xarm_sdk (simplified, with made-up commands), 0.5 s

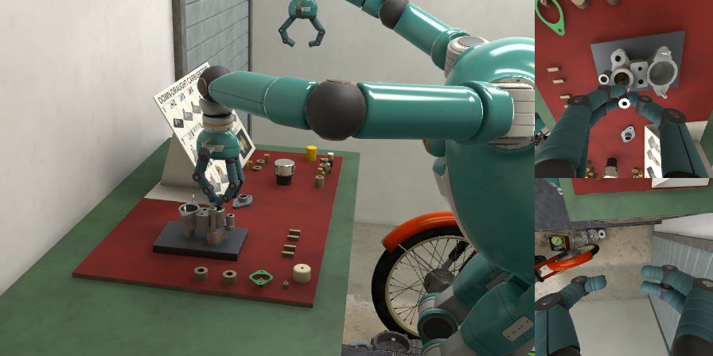R 540 -525 298, 1 0 -100, 100 1 1, 42, tips 0 -30 129, 12 29 130, -12 29 130. L 599 223 115, 0 0 -100, 99 -15 0, 6, tips 0 13 145, 12 -6 144, -12 -13 146. Base. Camera 303 1259 610, 17 -91 -39, -98 -19 2
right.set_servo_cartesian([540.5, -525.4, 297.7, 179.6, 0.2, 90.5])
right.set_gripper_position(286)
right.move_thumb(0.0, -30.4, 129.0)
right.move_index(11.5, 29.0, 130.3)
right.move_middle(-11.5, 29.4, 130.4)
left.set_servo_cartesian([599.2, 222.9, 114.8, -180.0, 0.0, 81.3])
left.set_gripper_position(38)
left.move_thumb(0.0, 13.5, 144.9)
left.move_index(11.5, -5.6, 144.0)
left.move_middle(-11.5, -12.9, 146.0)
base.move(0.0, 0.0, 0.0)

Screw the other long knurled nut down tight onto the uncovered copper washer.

right.set_servo_cartesian([539.9, -526.0, 297.4, 179.6, 0.1, 90.5])
right.set_gripper_position(283)
right.move_thumb(0.0, -30.0, 129.0)
right.move_index(11.5, 28.9, 130.4)
right.move_middle(-11.5, 29.1, 130.3)
left.set_servo_cartesian([600.8, 214.9, 114.8, -180.0, 0.0, 14.9])
left.set_gripper_position(0)
left.move_thumb(0.0, 8.4, 142.9)
left.move_index(11.5, -7.5, 144.8)
left.move_middle(-11.5, -9.9, 145.5)
base.move(-0.1, -0.1, 0.0)
